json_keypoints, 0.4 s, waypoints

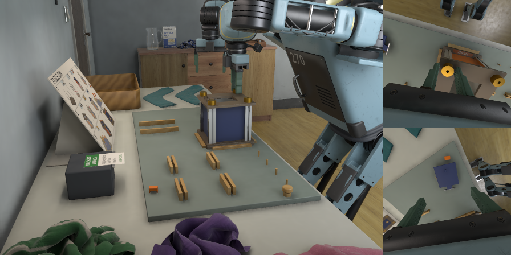R 356 -312 197, 1 0 -100, -96 29 -1, 98. L 329 -53 172, 0 0 -100, -3 100 0, 33. Base. Camera 705 1114 449, -17 -93 -32, -98 19 -2
{"right": {"points": [354.9, -312.2, 317.1, 412.2, -329.0, 197.4, 299.3, -294.4, 196.8]}, "left": {"points": [329.0, -52.7, 292.0, 327.9, -26.3, 172.0, 329.3, -79.3, 172.1]}, "base": [0.0, 0.0, 0.000]}

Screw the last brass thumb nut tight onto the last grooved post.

{"right": {"points": [354.9, -312.5, 317.0, 412.1, -329.3, 197.3, 299.3, -294.7, 196.7]}, "left": {"points": [328.1, -53.0, 291.6, 306.3, -37.9, 171.6, 350.5, -67.2, 171.6]}, "base": [-0.1, -0.1, 0.000]}
